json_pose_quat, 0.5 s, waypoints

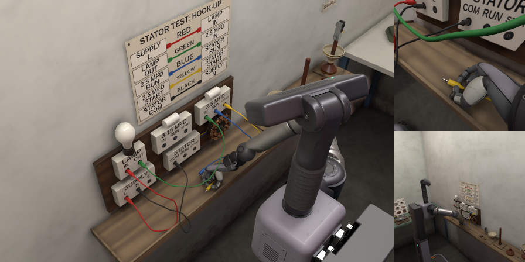R 460 -146 4, -19 56 -81, 98 18 -11, 2, tips 14 27 90, 16 46 92, 6 38 52, -8 36 47. Base. Camera -167 515 1181, 52 -50 -70, -70 -71 -1
{"arm": {"position": [0.460, -0.146, 0.004], "rotation": [0.268, -0.620, -0.720, -0.157], "gripper": 0.002, "thumb": [0.014, 0.027, 0.090], "index": [0.016, 0.046, 0.092], "middle": [0.006, 0.038, 0.052], "ring": [-0.008, 0.036, 0.047]}, "base": [0.000, 0.000, 0.000]}

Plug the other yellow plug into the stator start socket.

{"arm": {"position": [0.400, -0.168, 0.080], "rotation": [0.264, -0.686, -0.655, -0.175], "gripper": 0.000, "thumb": [0.016, 0.039, 0.085], "index": [0.018, 0.033, 0.084]}}
